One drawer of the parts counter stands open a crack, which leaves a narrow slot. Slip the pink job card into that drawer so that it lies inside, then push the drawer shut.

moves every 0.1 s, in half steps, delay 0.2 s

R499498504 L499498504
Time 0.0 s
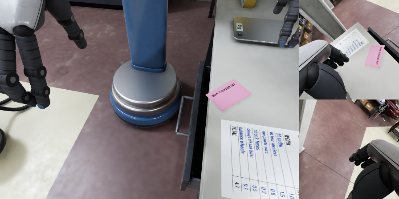C552 R454566322500600500476500403136t521485675i530648677m506649678r482650673l460647646e364487410 L590583378500600501525499597137t521515675i530352677m506351678r482350673l460353646e628566502

hold
Ri501500500m501500500r500485502l500497502
Ri503500500m502500500r501441491l502469509
Ri503500500m503500500r502417458l509424494
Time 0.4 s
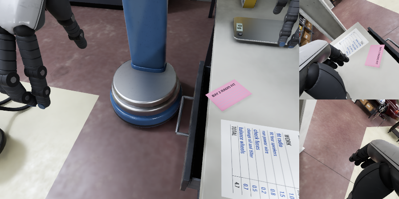C552 R454566322500600501476501403136t521485675i530648677m506649678r482649673l460647646e364487410 L590583378500600501525499597137t521515675i530352677m506351678r482350673l460353646e628566503

Rr503432425l510415454
Rr502471436l506448436
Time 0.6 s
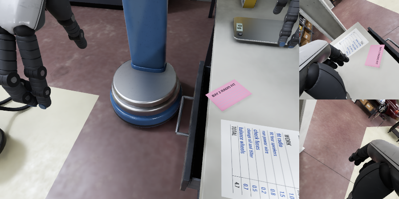C552 R454566322500600501476501403136t521485675i533648677m508649678r483586659l464606654e364487410 L590583378500600501525499597137t521515675i530352677m506351678r482350673l460353646e628566503

Rr501495468l501487452
Rr501500493l500502483
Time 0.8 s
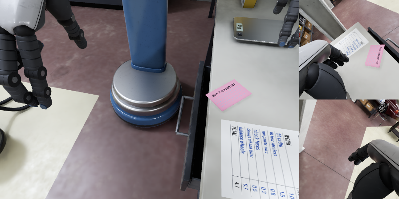C552 R454566322500600501476501403136t521484675i533648677m509649678r485557612l469556620e364487410 L590583378500600501525499597137t521515675i530352677m506351678r482350673l460353646e628566503

Ri501498501r501500497l501502492
R518502508500494500500t500504501i501493501m500496500
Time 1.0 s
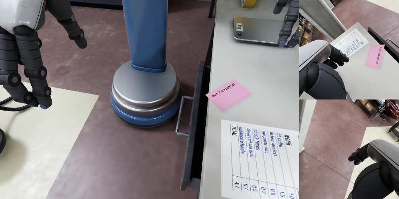C552 R454566322500600501476501403136t521484675i533648677m509649678r485557596l469554590e364487410 L590583378500600501525499597137t521515675i530352677m506351678r482350673l460353646e628566503

R552512516498484499500t500507502i500490501m500493500
R579520523498476499500t500509501i500490500m500490500 L499496502
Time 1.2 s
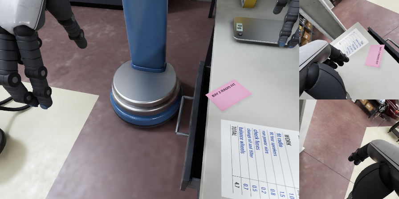C552 R454566322500600501476501403136t521484675i534647678m509649678r486557595l470555587e364487410 L590583378500600501525499597137t521515675i530352677m506351678r482350673l460353646e628566503

R585522523498474499500t500510501i500491500m500490500
R583520522498474499500t500510500i500490500m500490500
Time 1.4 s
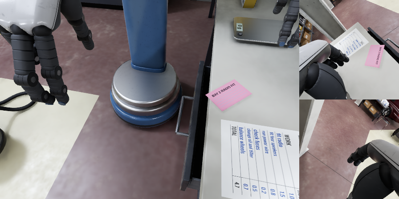C552 R461568324500600500483500401131t521489677i534639678m509644678r486557594l470555585e366487409 L590583378500600501525499597137t521515675i530352677m506351678r482350673l460353646e628566503

R581518521498474499500t500510500i500490500m500490500
R581518523499474497500t500509500i500490500m500489500
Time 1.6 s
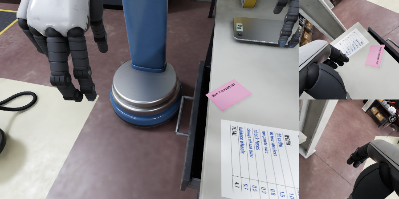C552 R470570326500600500492500400117t522497677i534633678m509637678r486557594l470555585e370489407 L591583378500600501525499597137t521515675i530352677m506351678r482350673l460353646e628566502

R581520523499474497500t500509500i500490500m500489500
R581522523499474497500t500509500i500489500m500489500
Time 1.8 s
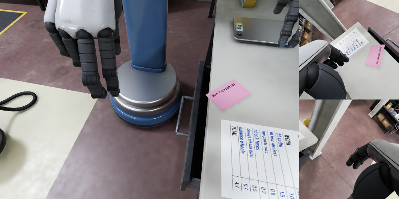C552 R479572328500600500502500400104t522503677i534626678m509630678r486557594l470555585e374490406 L591583378500600501525499597137t521515675i530352677m506351678r482350673l460353646e628566502

R583520522499474497500t500509500i500489500m500489500
R583520522497476497500t500509500i500489500m500489500
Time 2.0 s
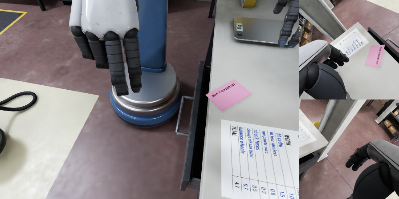C552 R487575330500600500512500401091t522509677i534619678m509623678r486557594l470555585e379492404 L590582378500600501525499597137t521515675i530352677m506351678r482350673l460353646e628566502

R581520523497476497500t500509500i500490500m500490500
R581520523499474497500t500509500i500490500m500490500
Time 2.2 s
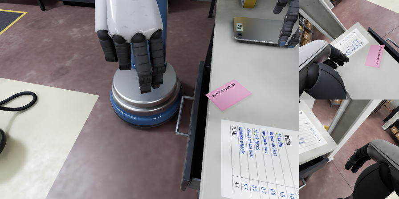C552 R498578332500600499523499403075t522516677i534610678m509614678r486557594l470555585e386494402 L590583378500600501525499597137t521515675i530352677m506351678r482350673l460353646e628566502

R583518522499474497500t500509500i500490500m500490500e553550492
R583518522497476497500t500510500i500489500m500489500e547584496
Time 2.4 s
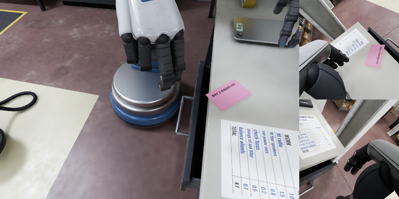C552 R505580334501600499530499404066t522520677i534605678m509609678r486557594l470555585e389495402 L591583378500600501525499597137t521515675i530352677m506351678r482350673l460353646e628566502

R581522523497476497500t500511500i500493500m500489500e548600500
R581524523497474497500t500511500i500494500m500489500e553598504
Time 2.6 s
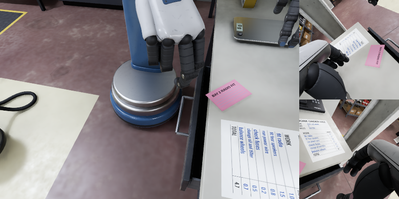C552 R514582336501600499539499408053t522526677i534598678m509602678r486557594l470555585e394499401 L591582378500600501525499597137t521515675i530352677m506351678r482350673l460353646e628565502

R581520521497474497500t500511500i500495500m500495500e560568504
R581522523499474497500t500506500m500496500e562540503
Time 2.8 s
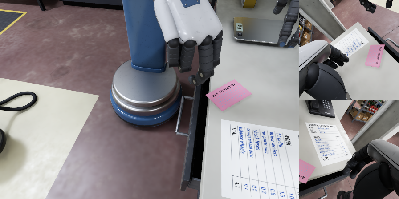C552 R523584338501600499547498412040t522533677i534593678m509595678r486557594l470555585e399509401 L590583378500600501525499597137t521515675i530352677m506351678r482350673l460353646e628566502

R581522523497474497500t500506500e565524501
R581522523497474497500t500504498i500498499m500497499e568520503
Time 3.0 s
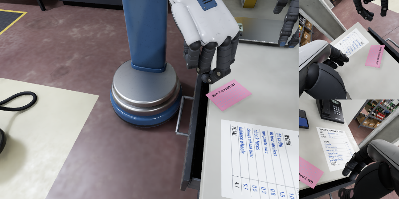C552 R534587341501600499557498418028t522540677i534589678m509590678r486557594l470555585e408517401 L590583378500600501525499597137t521515675i530352677m506351678r482350673l460353646e628566502

R579524521497474497500t500503500i500500499m501500500e570520505
R578530520497474497500t499501500i500501500e568524509
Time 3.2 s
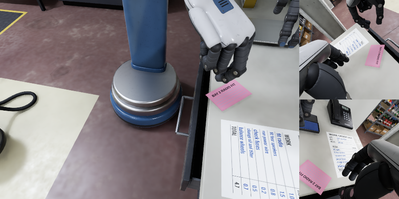C552 R540589343502600498563498422026t522542677i534589678m509589678r486557594l470555585e411518401 L591583378500600501525499597137t521515675i530352677m506351678r482350673l460353646e628566502

R573538521497474497500m500501500e570528512
R558550516497474497500e558540516
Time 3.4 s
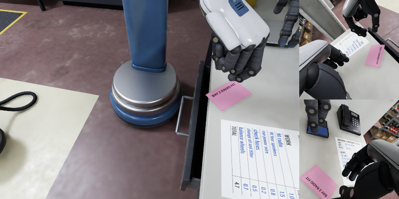C552 R549592345502600498570498429023t522544677i534588677m509589678r486557594l470555585e418519402 L591583378500600501525499597137t521515675i530352677m506351678r482350673l460353646e628566502

R532568510497476497500e539568523
R509560505499484497500e522570522
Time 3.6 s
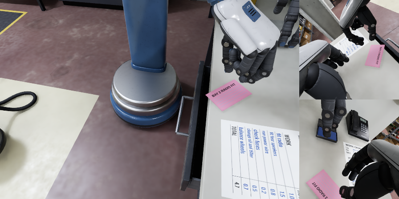C552 R557597347502600498577497436024t521544677i534589678m509589678r486557594l470555585e425522403 L591583378500600501525499597137t521515675i530352677m506351678r482350673l460353646e628566502

R499530504
L497496503
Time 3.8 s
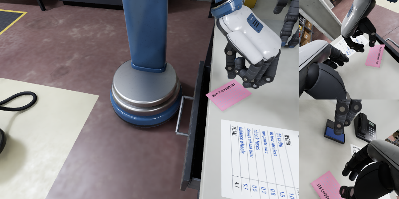C552 R560604347503600498582497443024t521544677i534589678m509589678r486557594l470555585e429527405 L591583378500600501525499597137t521515675i530352677m506351678r482350673l460353646e628566502

hold
R497498503498500499500
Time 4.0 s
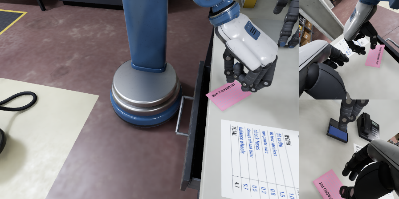C552 R560606347503600498583496444024t521544677i534589678m509589678r486557594l470555585e430532406 L590583378500600501525499597137t521515675i530352677m506351678r482350673l460353646e628566502

hold
R499502502
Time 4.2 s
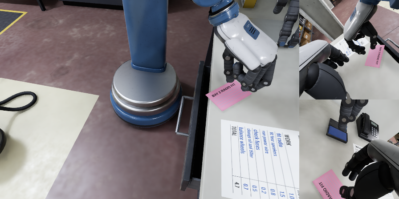C552 R560606347504600498583496444024t521544677i534589678m509589678r486557594l470555585e429532406 L590582378500600501525499597137t521515675i530352677m506351678r482350673l460353646e628566502

R497520503501500503500
R496540505503500503500
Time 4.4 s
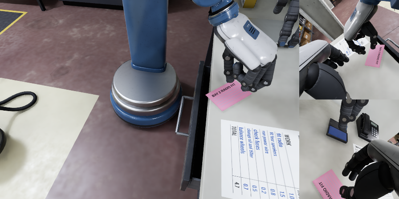C552 R560606347504600497583496444024t521544677i534589678m509589678r486557594l470555585e429532406 L590583378500600501525499597137t521515675i530352677m506351678r482350673l460353646e628566502

R496548505503500505500
R497546503
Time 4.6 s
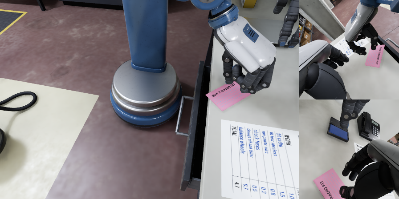C552 R559609347502600498583497444024t521544677i534589678m509589678r486557594l470555585e430533407 L590583378500600501525499597137t521515675i530352677m506351678r482350673l460353646e628566502

R499536504501500503500
R499526504
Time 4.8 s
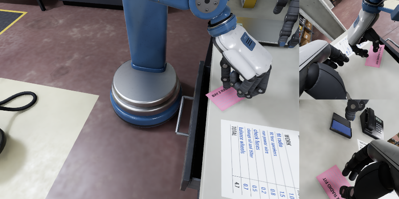C552 R559615348501600500583499444024t521544677i534589678m509589678r486557594l470555585e432535408 L590583378500600501525499597137t521515675i530352677m506351678r482350673l460353646e628566502

R499520504
R497520503
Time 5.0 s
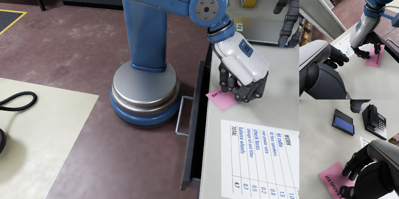C552 R559619348500600500583500444024t521544677i534589678m509589678r486557594l470555585e433536408 L590583378500600501525499597137t521515675i530352677m506351678r482350673l460353646e628566502

Rt501500500
L500500500
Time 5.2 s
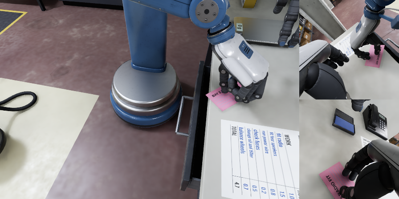C552 R560619348500600500583500444024t520544677i534589678m509589678r486557594l470555585e434537409 L590582378500600501525499597137t521515675i530352677m506351678r482350673l460353646e628566502

hold
R495520503t502500500
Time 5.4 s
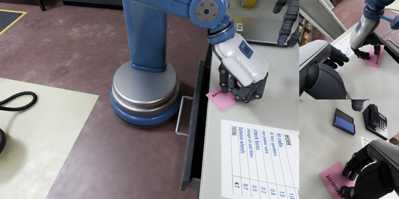C552 R560619348500600501583500444024t520544677i533589678m509589678r486557594l470555585e435537409 L590582379500600501525499597137t521515675i530352677m506351678r482350673l460353646e628566502

R490520505t502500500
R470516509
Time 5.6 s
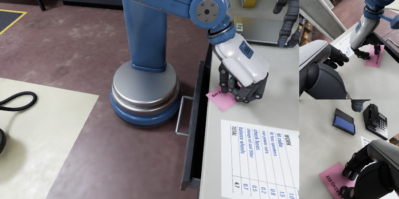C552 R560619348500600501583501444024t520543677i533589678m509589678r486557594l470555585e435537409 L590583378500600501525499597137t521515675i530352677m506351678r482350673l460353646e628566502

R450512513
R436508516t502498501i500498500e438514497
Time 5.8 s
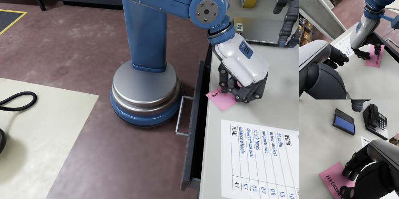C552 R559619348500600500583500444024t520544676i534590678m509589678r486557594l470555585e435537409 L590583378500600501525499597137t521515675i530352677m506351678r482350673l460353646e628566502

R440506517
R460506513t500497501 L497496503
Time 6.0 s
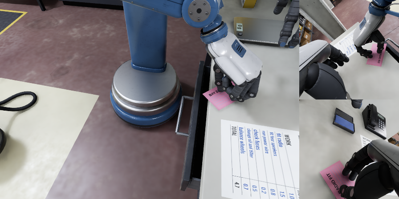C552 R555619349501600500583499444023t523546676i534591678m509589678r486557594l470555585e429537408 L591583378500600501525499597137t521515675i530352677m506351678r482350673l460353646e628566502

Rt498496501i500498499
Rt498495501
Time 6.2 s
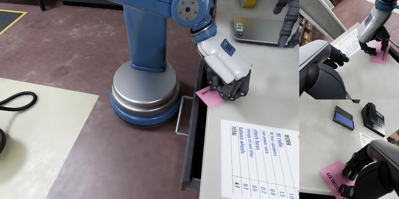C552 R549619350501600499583499444021t524547676i534590678m509589678r486557594l470555585e422538408 L590583378500600501525499597137t521515675i530352677m506351678r482350673l460353646e628566502

Rt497494501i500499500
R495500503498500499500t497493501
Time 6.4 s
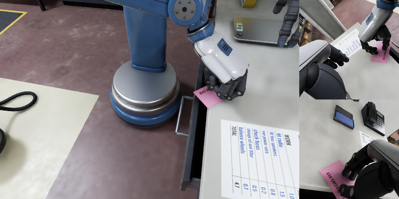C552 R548619351501600500583499444021t523547676i534588678m509589678r486557594l470555585e420538407 L590582378500600501525499597137t521515675i530352677m506351678r482350673l460353646e628566502

R493486502495498494500
R490474505493498487500
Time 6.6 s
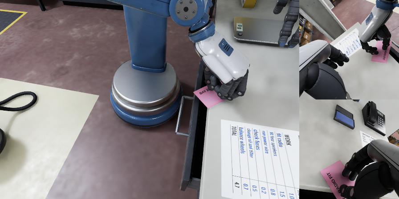C552 R549619351500600500583500444021t523546676i534588678m509589678r486557594l470555585e421538407 L591583378500600501525499597137t521515675i530352677m506351678r482350673l460353646e628566502

R482474511488496477500t500500501i500501500
R473486519482496469500t501503500 L497496503
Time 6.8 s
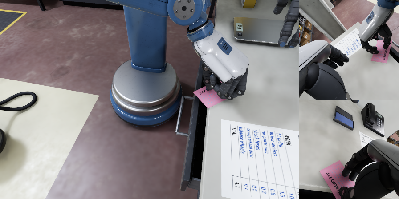C552 R548618350503600498583497445027t521541677i534588678m509589678r486557594l470555585e419538407 L591583378500600501525499597137t521515675i530352677m506351678r482350673l460353646e628566502

R467498523481494467500
R469500526482494465500
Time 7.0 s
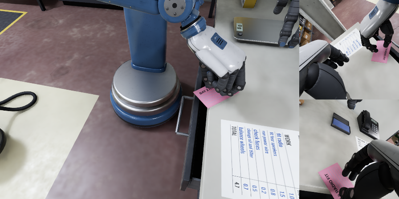C552 R547615351511599493583487446027t521541677i534588678m509589678r486557594l470555585e413540408 L590583378500600501525499597137t521515675i530352677m506351678r482350673l460353646e628566502

R469500524482494465500
R469502524482494465500
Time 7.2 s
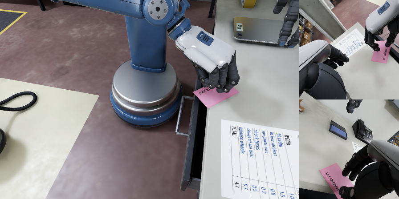C552 R544615353523596487582473449025t521543677i534589678m509589678r486557594l470555585e403546411 L590582378500600501525499597137t521515675i530352677m506351678r482350673l460353646e628566502

R470502522482494465500
R470504522482494465500
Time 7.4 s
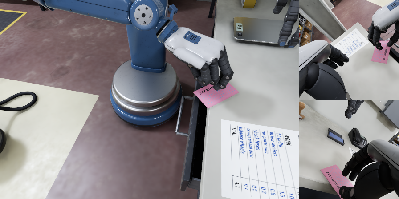C552 R542614355535592481579460453025t521543677i534589678m509589678r486557594l470555585e394554416 L590582378500600501525499597137t521515675i530352677m506351678r482350673l460353646e628566502

R471502520482494465500
R471504520482494465500
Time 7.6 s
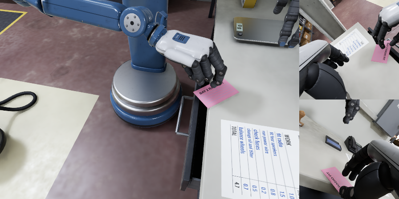C552 R539614357549583475573445459025t521543677i534589678m509589678r486557594l470555585e385567427 L590583378500600501525499597137t521515675i530352677m506351678r482350673l460353646e628566502

R473508521482494463500
R476518517482494465500
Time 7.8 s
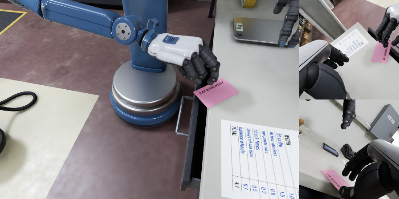C552 R537614358557577471568437463025t521543677i534589678m509589678r486557594l470555585e383570430 L590582378500600501525499597137t521515675i530352677m506351678r482350673l460353646e628566502

R482532511482494465500
R488544505482494469500
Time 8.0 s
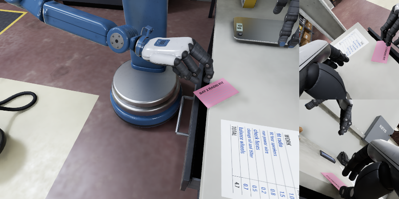C552 R534615360569565467558424470025t521543677i534589678m509589678r486557594l470555585e380579440 L590582378500600501525499597137t521515675i530352677m506351678r482350673l460353646e628566502

R497546497487496475500e541524511
R506536487491498482500e545506491
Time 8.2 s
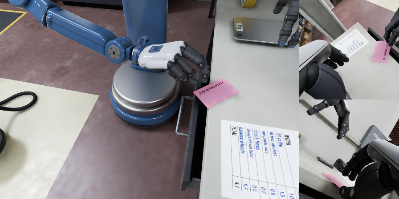C552 R533617360575557465551418475025t521543677i534589678m509589678r486557594l470555585e380582442 L590582378500600501525499597137t521515675i530352677m506351678r482350673l460353646e628566502

R511518478e539490475
R512504474499500497500e532484470
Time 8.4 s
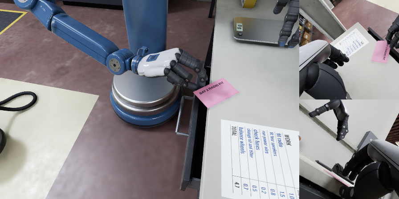C552 R534622359579549464545413480025t521543677i534589678m509589678r486557594l470555585e384584444 L590583378500600501525499597137t521515675i530352677m506351678r482350673l460353646e628566502

R513496473
R510498476
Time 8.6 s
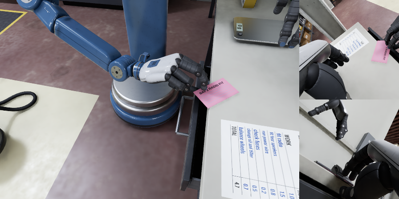C552 R535623357581546464542411481025t521543677i534589678m509589678r486557594l470555585e388584442 L590583378500600501525499597137t521515675i530352677m506351678r482350673l460353646e628566502

R506496487
hold
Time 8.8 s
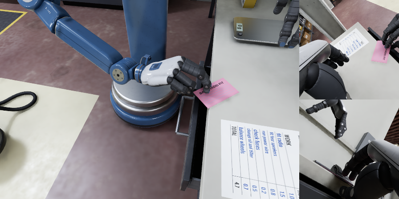C552 R537623354581546464542411481025t521543677i534589678m509589678r486557594l470555585e390582439 L590583378500600501525499597137t521515675i530352677m506351678r482350673l460353646e628566502

hold
R497496501
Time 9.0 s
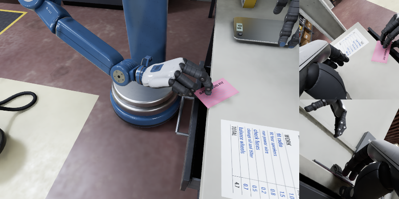C552 R537624352581547464543412481025t521543677i534589678m509589678r486557594l470555585e392581438 L590583378500600501525499597137t521515675i530352677m506351678r482350673l460353646e628566502

Rt500503500i500498500m500499500
Rt500506500i500495500m500496500
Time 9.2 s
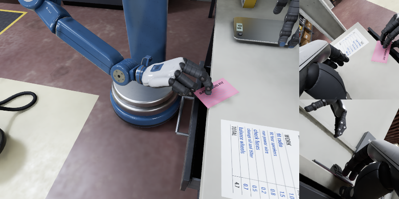C552 R537623352581547464543412481025t521543677i534589678m509589678r486557594l470555585e392582438 L590583378500600501525499597137t521515675i530352677m506351678r482350673l460353646e628566502

Rt500506500m500496500
Rt500506500i500495500m500496500
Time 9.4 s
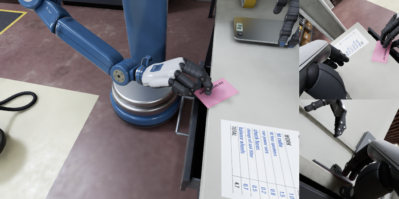C552 R537623352581547464543412481022t521545677i534588678m509589678r486557594l470555585e392581438 L590583378500600501525499597137t521515675i530352677m506351678r482350673l460353646e628566502

Rt500505500i500495500m500496500
Rt500505500i500495500m500496500
